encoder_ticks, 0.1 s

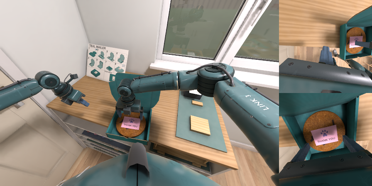R joints 87 3 -107 82 89 -74 89, 435 43 940, 0 -3 -100, -18 -98 3, 110. L joints 62 66 -67 104 85 -69 9, 479 285 997, 21 -29 -93, -44 -88 18, 0. Torso joints 486. Base. Camera 112 -1 1419, 73 -1 -68, -1 -100 0
3037,2086,829,2976,3063,1207,3064,110,2748,2799,1281,3229,3018,1264,2156,0,486,0,0,2048

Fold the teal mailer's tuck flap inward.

3037,2084,829,2975,3062,1207,3064,109,2748,2800,1281,3230,3018,1264,2155,0,486,-1,2,2044
